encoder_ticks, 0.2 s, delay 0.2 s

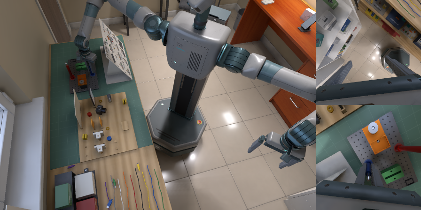R joints 60 108 -94 115 -96 56 0, 263 -649 821, 0 0 -100, 14 -99 0, 17. L joints 145 84 -129 113 101 -102 29, 433 532 1090, 0 0 -100, 0 -100 0, 128. Torso joints 708. Base. Camera 930 214 1928, -49 -23 -84, -48 87 5
2725,3274,975,3354,954,2683,2053,17,3697,2999,579,3336,3201,885,2377,128,708,0,0,2048

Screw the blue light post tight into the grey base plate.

2755,3272,953,3351,950,2693,2736,11,3695,2999,577,3337,3199,888,2377,128,710,0,0,2048
